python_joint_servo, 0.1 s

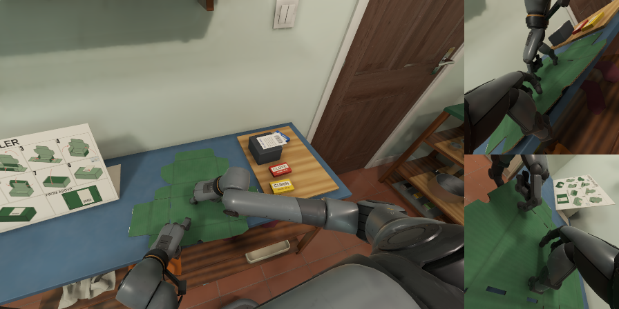R joints 17 44 -53 111 30 -43 -12, 502 -76 799, 29 -8 -95, 38 93 4, 45, tips 16 4 121, 27 88 123, 6 44 75, -13 40 67. L joints -22 23 -43 117 -15 -31 21, 400 38 791, 29 -16 -94, -81 49 -33, 30, tips 18 -14 108, 27 -78 109, 6 -44 75, -13 -40 67. Torso joints 693. Base. Camera 120 -29 1448, 64 -25 -73, -37 -93 0
right.servo_j([0.297, 0.772, -0.917, 1.942, 0.525, -0.746, -0.212])
right.gripper.move(0.045)
right.move_thumb(0.016, 0.004, 0.121)
right.move_index(0.027, 0.088, 0.123)
right.move_middle(0.006, 0.044, 0.075)
right.move_ring(-0.013, 0.040, 0.067)
left.servo_j([-0.377, 0.400, -0.751, 2.042, -0.264, -0.541, 0.358])
left.gripper.move(0.030)
left.move_thumb(0.018, -0.014, 0.108)
left.move_index(0.027, -0.078, 0.109)
left.move_middle(0.006, -0.044, 0.075)
left.move_ring(-0.013, -0.040, 0.067)
torso.move(0.693)
base.move(0.000, 0.000, 0.000)

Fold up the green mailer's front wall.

right.servo_j([0.296, 0.763, -0.930, 1.911, 0.532, -0.731, -0.224])
right.gripper.move(0.046)
right.move_thumb(0.020, 0.005, 0.121)
right.move_index(0.027, 0.091, 0.124)
left.servo_j([-0.358, 0.380, -0.749, 2.065, -0.265, -0.608, 0.365])
left.gripper.move(0.029)
left.move_thumb(0.017, -0.015, 0.108)
left.move_index(0.027, -0.078, 0.110)
